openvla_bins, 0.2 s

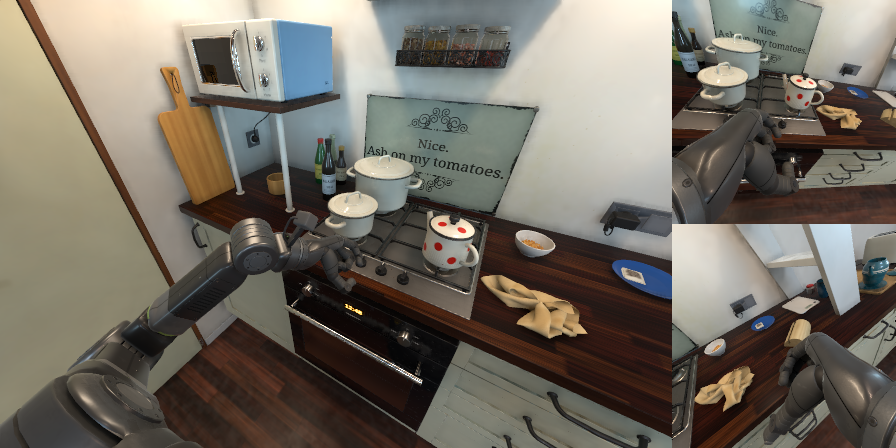R 552 226 321, -10 6 99, 99 -8 11, 46, tips 7 -26 116, 20 32 101, 5 37 105, -12 91 122, -28 93 108. L 47 106 519, 70 69 19, -32 54 -78, 26, tips 16 -19 106, 16 -76 107, 6 -43 74, -10 -40 66, -21 -39 59. Base. Head 31 34. Camera 567, 0 -83 -56

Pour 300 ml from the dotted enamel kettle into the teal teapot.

115 115 159 131 123 127 123 128 128 128 128 128 128 128 128 128 128 128 128 128 128 128 128 128 129 128 128 128 68 128 128 128 128 128 128 128 128 128 128 128 128 128 128 128 128 128 128 128 128
